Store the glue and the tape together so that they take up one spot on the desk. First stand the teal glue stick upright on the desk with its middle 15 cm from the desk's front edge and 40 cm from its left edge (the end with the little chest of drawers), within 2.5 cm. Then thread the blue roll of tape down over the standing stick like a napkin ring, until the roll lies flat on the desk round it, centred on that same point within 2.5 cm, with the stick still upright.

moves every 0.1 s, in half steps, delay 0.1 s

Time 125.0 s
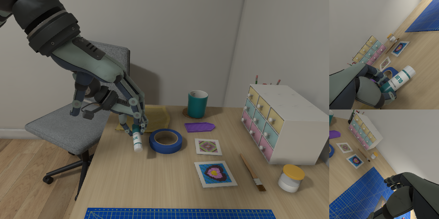C527 R481540325500600500600500503080t513490603i518589604m503590605r489590602e412477274 L483595392527596501404527499019t513478604i518445605m504446605r489448602e425490381

L498484491524522486500
L498484491526522487500
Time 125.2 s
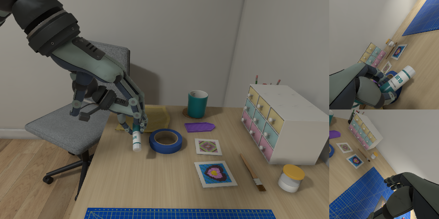C527 R481540325500600500600500503080t513490603i518589604m503590605r489590602e412477274 L483593391533594507406532511019t513478604i518445605m504446605r489448602e425490380

L500486490526522487500
L499488488524522486500
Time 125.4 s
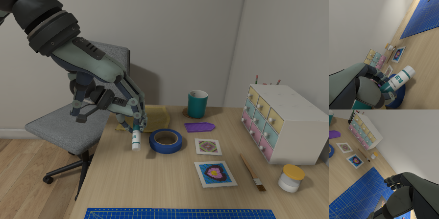C527 R481540325500600500600500503080t513490603i518589604m503590605r489590602e413477274 L484592390537592512408534519019t513478604i518445605m504446605r489448602e425490379

L497490487524524486500e505504516
L499490488526524487500e505502526
